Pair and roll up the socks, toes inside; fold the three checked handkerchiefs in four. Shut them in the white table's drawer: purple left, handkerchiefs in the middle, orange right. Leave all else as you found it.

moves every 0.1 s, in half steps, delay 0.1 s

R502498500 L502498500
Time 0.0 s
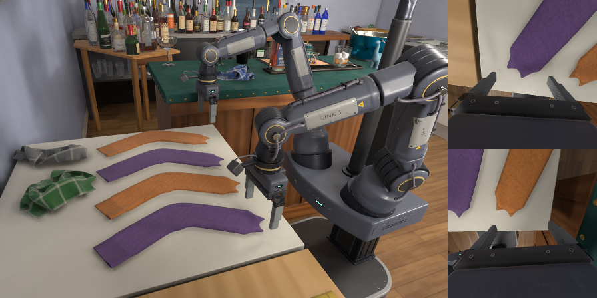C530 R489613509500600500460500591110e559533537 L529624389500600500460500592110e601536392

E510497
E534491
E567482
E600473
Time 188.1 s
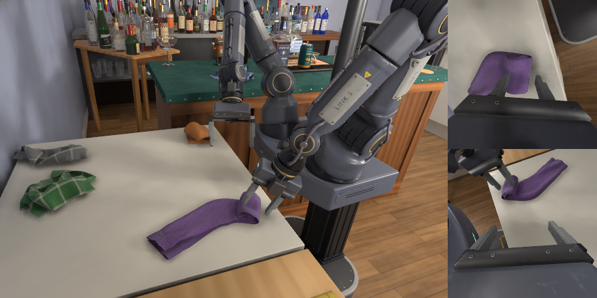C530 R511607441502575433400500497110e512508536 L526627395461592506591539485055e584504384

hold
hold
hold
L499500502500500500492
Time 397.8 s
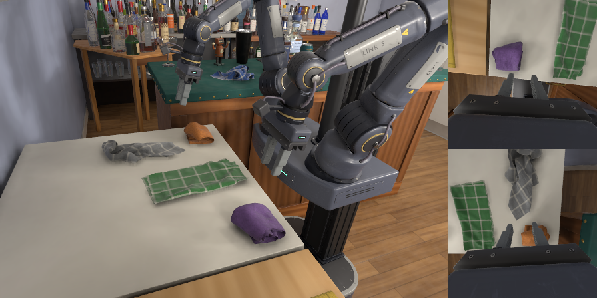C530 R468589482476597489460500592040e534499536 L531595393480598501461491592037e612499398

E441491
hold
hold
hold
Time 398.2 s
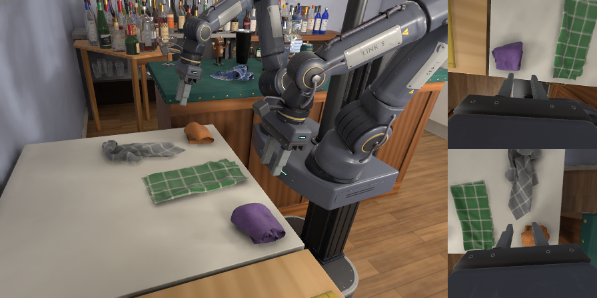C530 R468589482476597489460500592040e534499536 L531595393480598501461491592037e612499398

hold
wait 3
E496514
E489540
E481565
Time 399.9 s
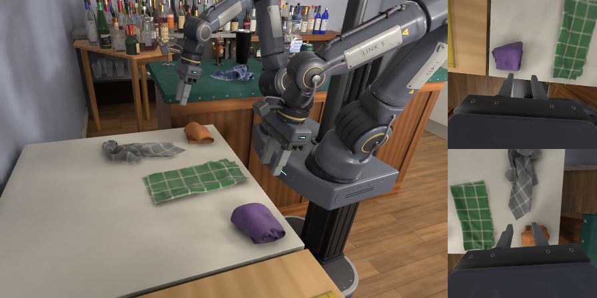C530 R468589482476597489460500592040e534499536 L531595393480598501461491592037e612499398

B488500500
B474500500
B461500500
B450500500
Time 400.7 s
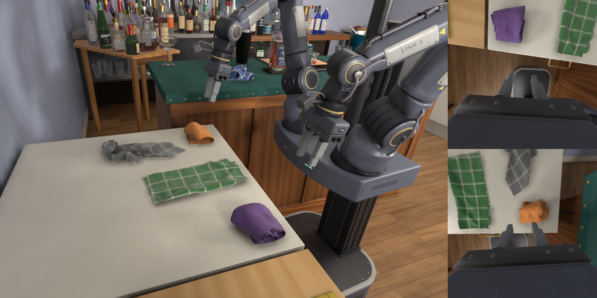C530 R495589494476597489460500592040e561499548 L558594405480598501461491592037e638499409

B445500501
L500500500 B453500500
B465500500
B476500500
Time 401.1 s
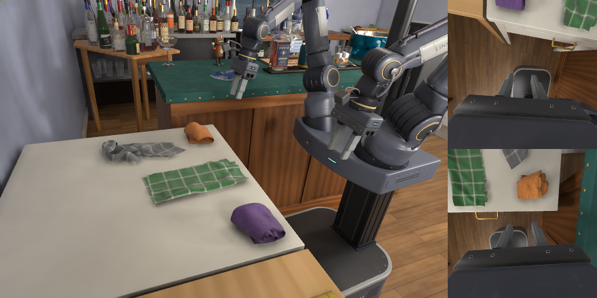C530 R518589504476596489460500592040e586499558 L582594415480598501461491592037e663499420

B489500500
hold
hold
hold
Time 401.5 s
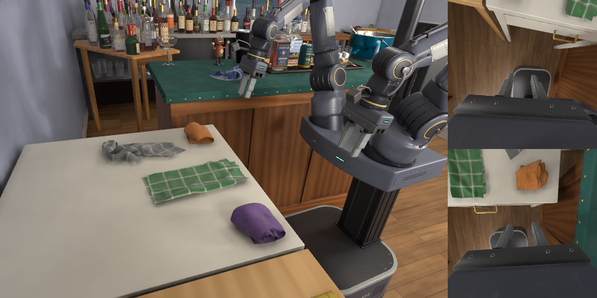C530 R522589506476597489460500592040e588499560 L586595417480598501461491592037e666499421

hold
hold
hold
hold
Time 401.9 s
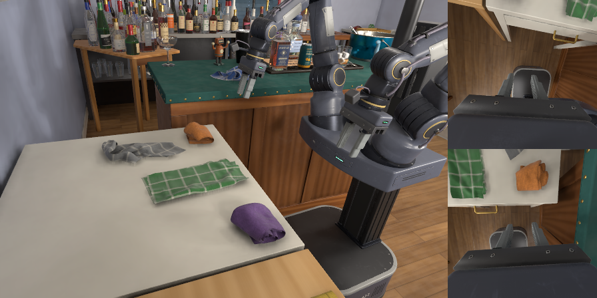C530 R522589506476597489460500592040e588499559 L586595417480598501461491592037e666499421

R502492501e500494500 L502492501e500494500
R502480501e500482500 L502480501e500482500
R502468501e500468500 L502468501e500468500
R502456501e500460500 L502458501e502460501
R502446501e504458502 L502448501e505458503
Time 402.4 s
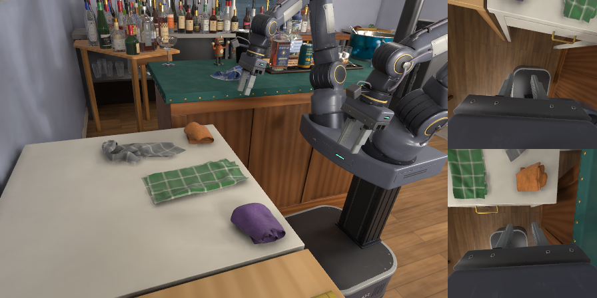C530 R522584506476597489460500592040e589493560 L586590417480598501461491592037e666494421

R502448501e504458502 L502448501e506458501
R502456501e500458500 L502456501e501460498
R502460501e498460499 L502460501e498458499
R503458499e498458499 L502458501e499458502
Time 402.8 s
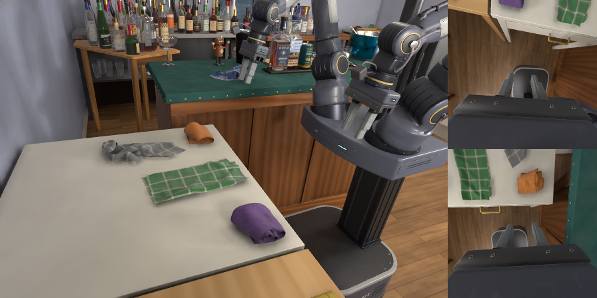C530 R522575506476597489460500592040e589486560 L586580417480598501461491592037e667487421

R502458501e498458499 L503458499e500458500
R502458501e500458500 L503456499e500458500
R502458501e500458500 L502458501e498458499
R502458501e500458500 L502458501e498458499
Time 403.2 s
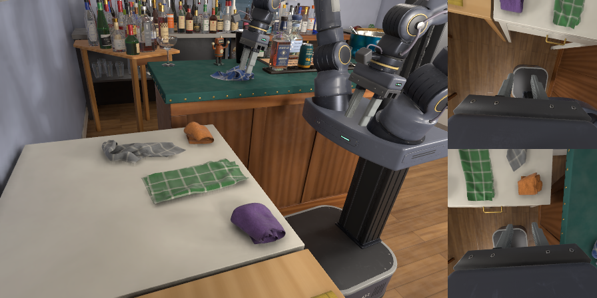C530 R522565506476597489460500592040e589475560 L586570417480598501461491592037e667476422

R502458501e500458500 L502460501e498458499
R502458501e498458499 L502460501e498458499
R502466501e496458498 L502466501e494458499
R502478501e495466497 L502476501e494466499
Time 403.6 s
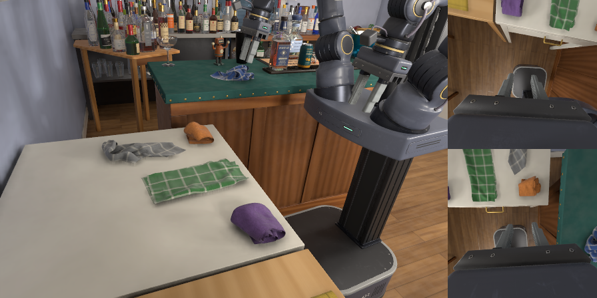C530 R522557506476597489460500592040e589468560 L586562417480598501461491592037e667469421

hold
hold
hold
hold
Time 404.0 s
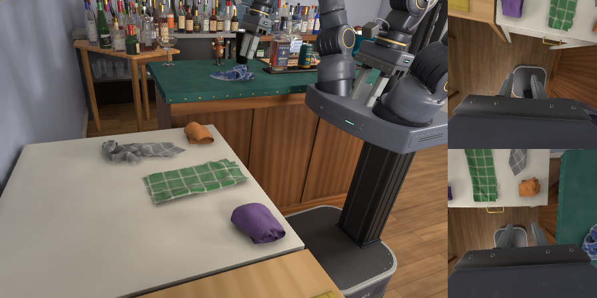C530 R522555506476597490460500592040e588464560 L586560417481598501461491592037e666464421

hold
E503500
E518500
E544499
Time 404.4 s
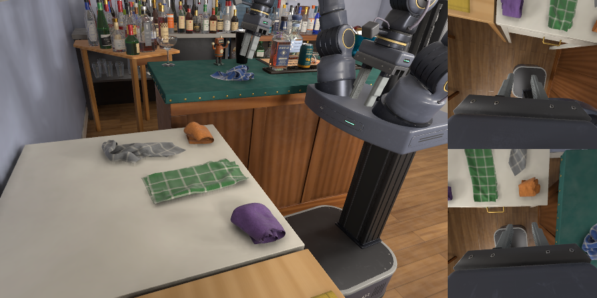C530 R522555506476597489460500592040e588464560 L586560417480598501461491592037e666464421

E576498
E606497
E631497
E649496
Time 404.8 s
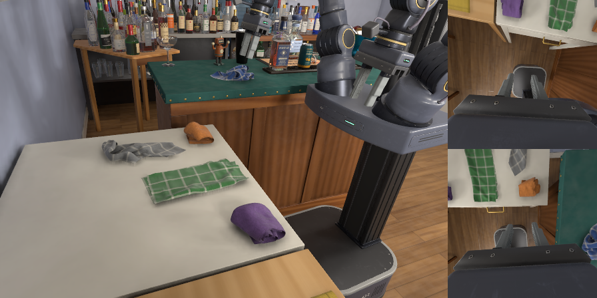C530 R522554506476597489460500592040e588464560 L586560417480598501461491592037e666464421

E658496
E656496
E646497
E627497
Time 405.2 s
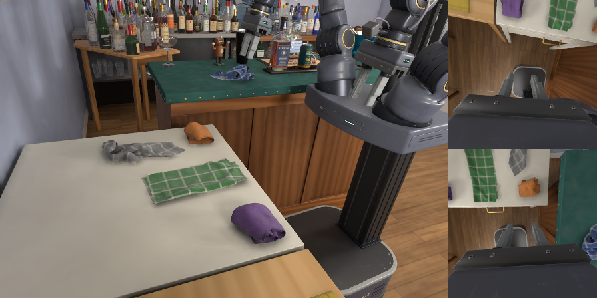C530 R522554506476597489460500592040e588464560 L586560417480598501461491592037e666464421

E600498
E567498
hold
hold
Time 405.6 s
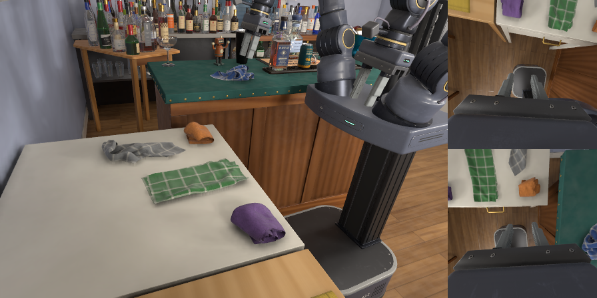C530 R522554506476597489460500592040e588464560 L586560417480598501461491592037e666464421

hold
hold
hold
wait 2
L493510519496508499500
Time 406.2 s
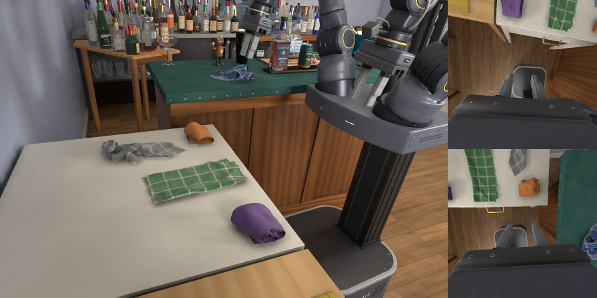C530 R522554506476597489460500592040e588464560 L586560417480598501461491592037e666464421

L483520539492516499500
L474532557490524498500
L468540567488528498500
L465546570486532497500
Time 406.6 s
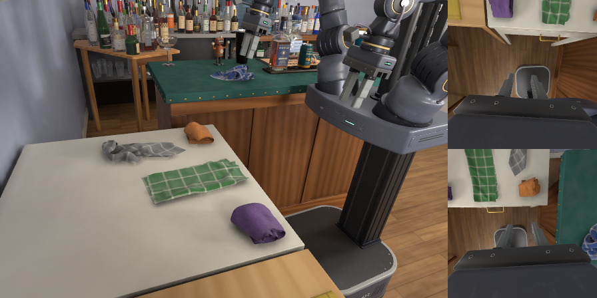C530 R522554506476597489460500592040e588464560 L580566427482598497476499597037e654464418

L463548569484534498497
L465548564484534498500
L466546560485534499500
L466548556486534497500
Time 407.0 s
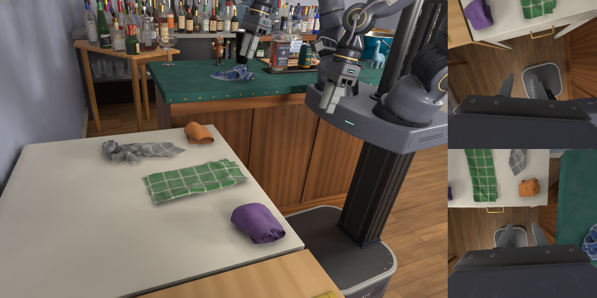C530 R522554506476597489460500592040e588464560 L573576440483598490499510600037e637464419

L466548549486532497497
L467550547485532499500
L467548543485532499500
L468550539486534497500
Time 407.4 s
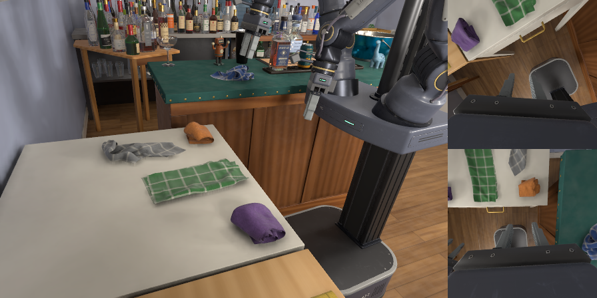C530 R522554506476597489460500592040e588464560 L565587451482597484523520595033e616468426

L469550535486534497500
L471552532484532498497
L470550527484532498500
L471550525485534499500
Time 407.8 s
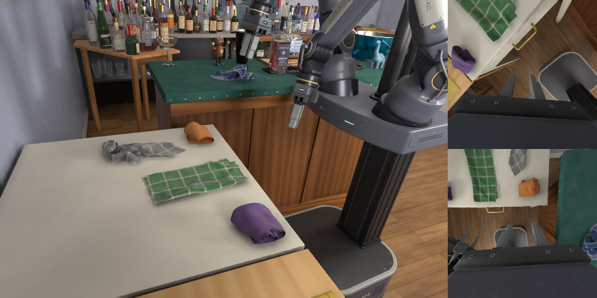C530 R522554506476597489460500592040e588464560 L557600459479595477549531581030e596478440

L473552522485534499500
L474554518486534497500
L473554515486532497500
L475552510485532499500
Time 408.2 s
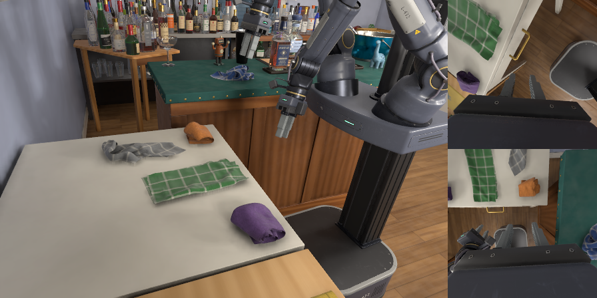C530 R522554506476597489460500592040e588464560 L551611463475593472568537563030e586487449

L476552508485534499497
L477552504485532499500
L478556502484534496500
L479554498484534496500
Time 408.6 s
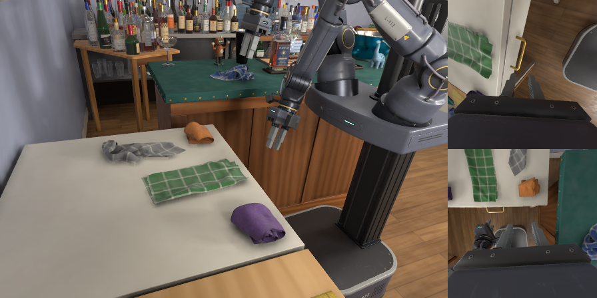C530 R522554506476597489460500592040e588464560 L545624464469590469582542539027e579498458

L481554495485530499500
L478556490492522499500
L478556485496510499500
L478560479
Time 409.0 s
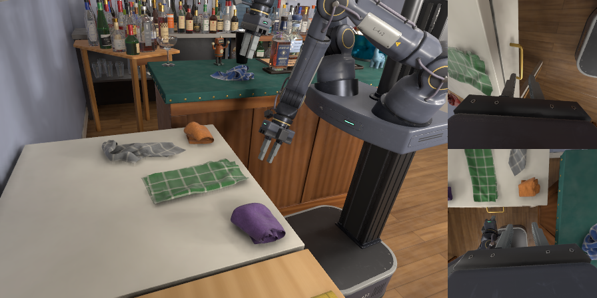C530 R522554506476597489460500592040e588464560 L540636462466588467588542522027e573509463

L480556480
L484542479501500503500
L491528484
L497514492
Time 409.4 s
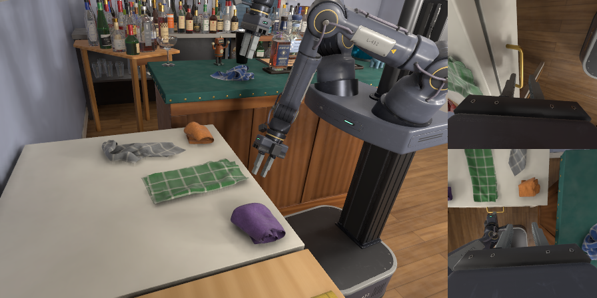C530 R522555506476597489460500592040e588464560 L536645458465588467588543522027e570517462

hold
hold
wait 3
L503498497
hold
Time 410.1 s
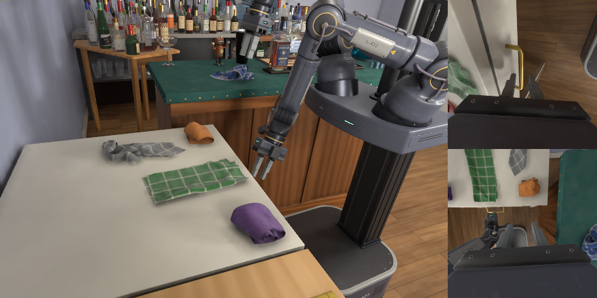C530 R522554506476597489460500592040e588464560 L536646458465588468588543522027e570519462

hold
hold
L500504496
L496512494
L493522491
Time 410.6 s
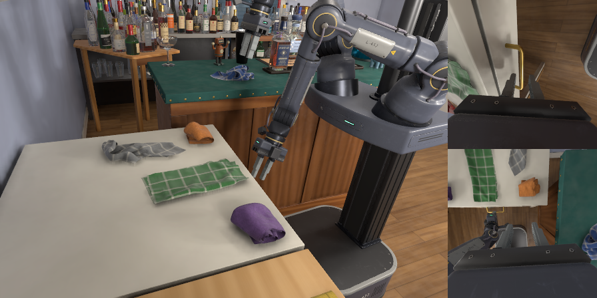C530 R522554506476597489460500592040e588464560 L536648457465588468588543522027e569520461

L491526490
L490528488
L489528489
L493522491
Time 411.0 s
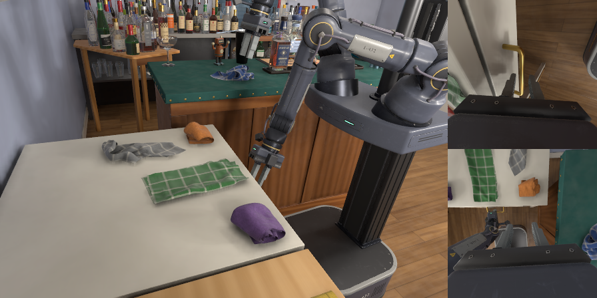C530 R522554506476597489460500592040e588464560 L533654455465588468588543522027e567526460

L496514494
hold
hold
hold
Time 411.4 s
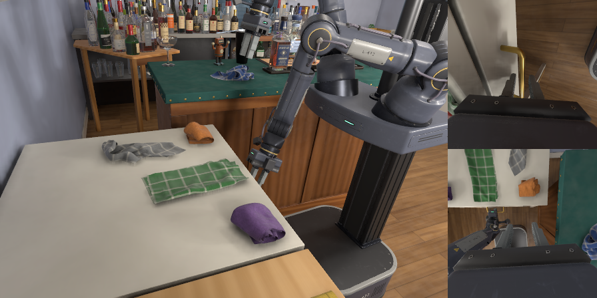C530 R522554506476597489460500592040e588464560 L532656454465588468588543522027e567528460

L503500499500500500473
hold
hold
L503498499
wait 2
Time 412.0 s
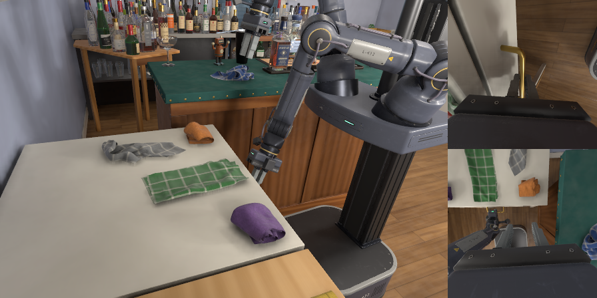C530 R522555506476597489460500592040e588464560 L532656454465588468587543523011e567528460

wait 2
L506498500
L508498501
L512498502499504497500
L516500504
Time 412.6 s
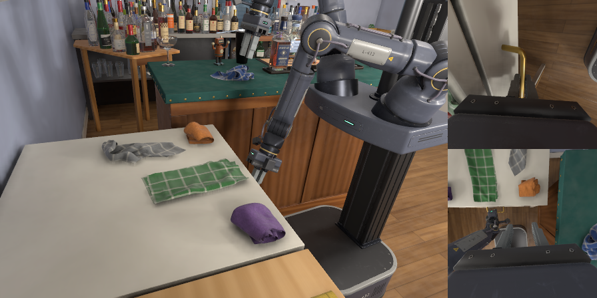C530 R521555506476597489460500592040e589464560 L532656454465588468587543524011e567528460

L519500505
L521500506500504496500
L519500505
L516500504
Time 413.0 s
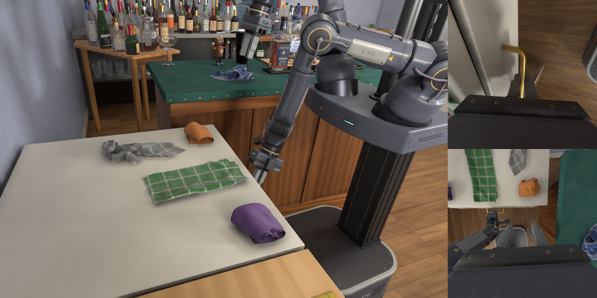C530 R522554506476597489460500592040e589464560 L533656455466588468587543525011e567528460

hold
hold
L519500505498504495500
L527500508498504493500
L536500512500504489500
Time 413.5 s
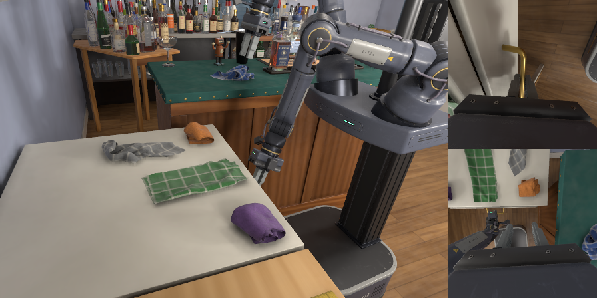C530 R522555506476597489460500592040e589464560 L535656455467589468587542525011e567527460

L542500514500504489500
L544500514500504489500
L544500514501504487500
L544500514501504487500
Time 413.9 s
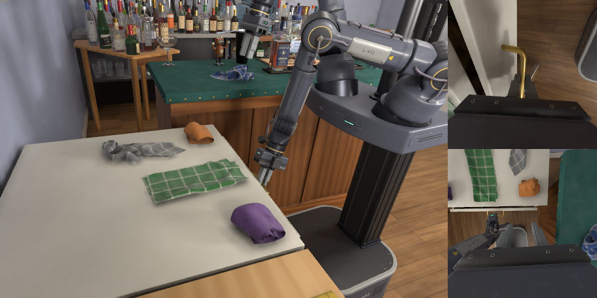C530 R522555506476597489460500592040e589464560 L541656457471591470589537527011e567526460

L544500514501502487500
L546500515502502488500
L544500514502504490500
L544500514500504489500
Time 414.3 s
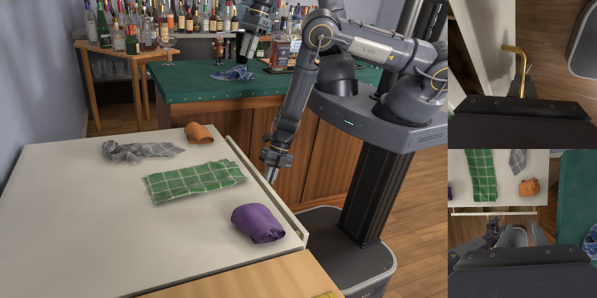C530 R522555506476597489460500592040e589464560 L547656459477593471590531529010e568525460

L544500514501504487500
L544500514502504488500e498500489
L544500514502504488500e498502489
L544500514502504488500e500502500
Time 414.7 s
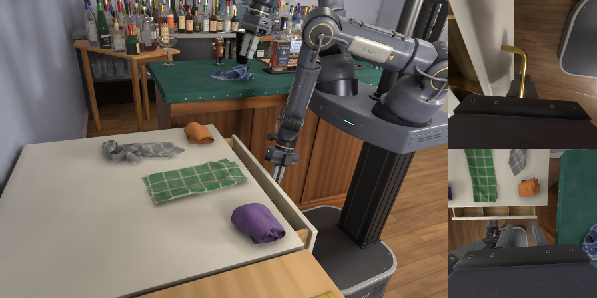C530 R522554506476597489460500592040e589464560 L553656462482595473592526530010e568524459

L546500515501504487500e500502504
L546502515501504487500e499504502
L546502515502504488500e499504497
L544502514502504488500e499504497
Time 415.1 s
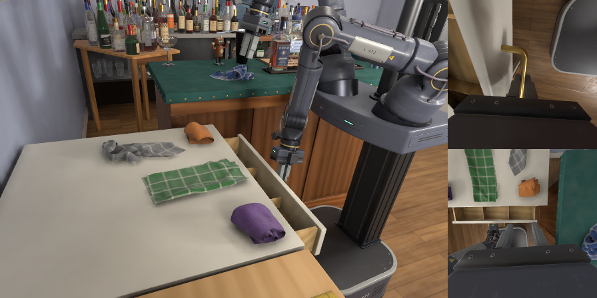C530 R522554506476597489460500592040e589464560 L561656464489596475593519532010e568524459

L544502514502504490500e499504497
L538502512502504490500e498506495
L531502510
L521502506500504494500
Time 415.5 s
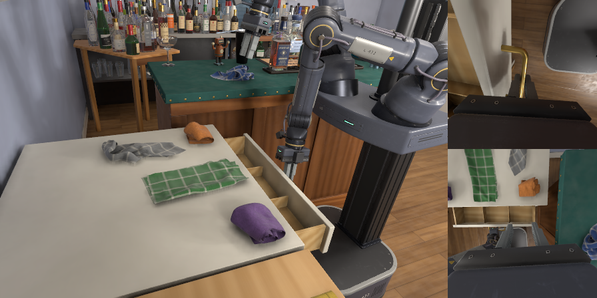C530 R522555506476597489460500592040e589464560 L566656466493597476593515533010e568524458

hold
hold
hold
L521502506500504494500
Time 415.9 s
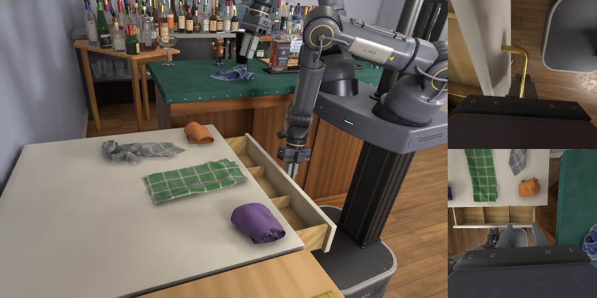C530 R522555506476597489460500592040e588464560 L567656467494597477593513533010e568524458

L529502509501504492500
L532502510501504492500
L534502511502504490500
L534502511502502490500
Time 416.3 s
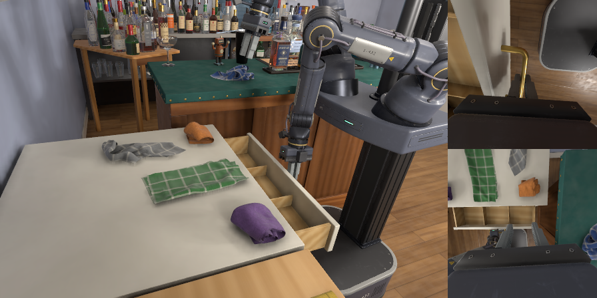C530 R522555506476597489460500592040e588464560 L571656468497597477594510534010e567524458

L532502510502502490500
L532502510503502493500
L531502510503502493500
L525502507
